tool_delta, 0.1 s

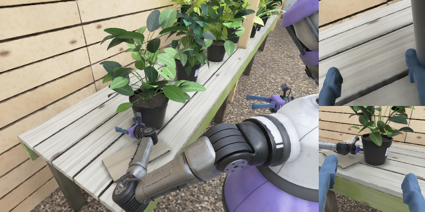R 430 475 723, -98 7 21, 22 19 96, 100. L -181 670 783, -66 26 70, 73 0 68, 99. Camera 720, 0 57 82, 100 0 0

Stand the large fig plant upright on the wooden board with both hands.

R500500499500500500500 L503512497498501500501
